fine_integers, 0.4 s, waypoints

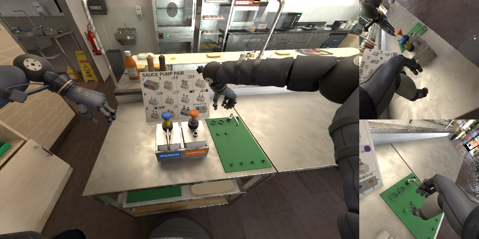R 619 -173 183, -3 0 -100, 50 -87 -1, 36, tips 15 21 124, 21 72 125, 4 72 125, -12 73 122, -27 75 109. L 441 322 232, -1 0 -100, -10 100 0, 44, tips 15 -17 124, 23 -76 126, 6 -77 125, -10 -40 66, -21 -39 59. Base. Camera 132 4 562, 71 4 -71, 5 -100 0
61881,-17301,18313,-30288,-8067,379,3601,1495,2128,12400,2124,7223,12537,360,7236,12493,-1244,7329,12199,-2735,7490,10933,44072,32190,23190,1518,-31289,-43,4418,1498,-1730,12442,2345,-7628,12571,583,-7668,12542,-998,-3999,6593,-2123,-3882,5947,0,0,0

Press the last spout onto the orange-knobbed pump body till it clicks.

69169,-27715,8500,-30529,-7554,52,3615,1516,2048,12396,2142,7269,12537,358,7220,12487,-1241,7360,12196,-2799,7482,10929,44073,32201,23185,1517,-31286,-46,4412,1500,-1669,12445,2342,-7638,12570,579,-7652,12538,-1009,-4020,6550,-2149,-3947,5875,0,0,-1
